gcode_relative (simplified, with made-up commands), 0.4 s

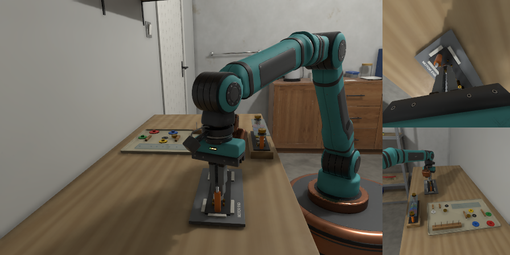R 756 517 853, 0 0 -100, 80 -60 0, 6. Camera 871 1058 1160, -10 -96 -27, -99 12 -5

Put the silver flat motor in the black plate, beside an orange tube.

G91 G1 X0.0 Y0.4 Z-8.8 A0.0 B0.0 C0.0 S0.3
